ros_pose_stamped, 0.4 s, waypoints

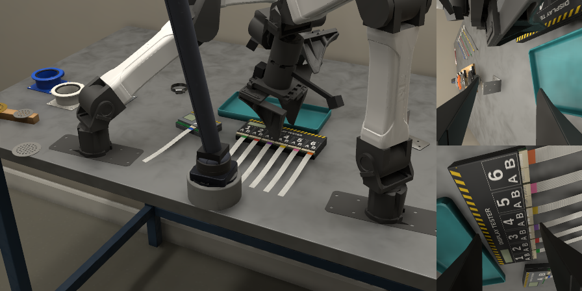R 224 -62 41, 3 24 -97, -99 11 0, 75. L 344 -73 99, -52 -68 -52, 33 40 -86, 75. Camera -841 -388 647, 79 35 -50, 40 -92 -2
right_pose: {position: {x: 0.2243, y: -0.0619, z: 0.0406}, orientation: {x: -0.661, y: 0.741, z: 0.080, w: 0.089}}
right_gripper: {position: 0.0750}
left_pose: {position: {x: 0.3442, y: -0.0731, z: 0.0993}, orientation: {x: -0.287, y: -0.822, z: 0.466, w: 0.155}}
left_gripper: {position: 0.0749}

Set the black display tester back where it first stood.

right_pose: {position: {x: 0.2262, y: -0.0635, z: 0.0253}, orientation: {x: -0.665, y: 0.738, z: 0.077, w: 0.087}}
left_pose: {position: {x: 0.3443, y: -0.0731, z: 0.0993}, orientation: {x: -0.286, y: -0.823, z: 0.466, w: 0.156}}
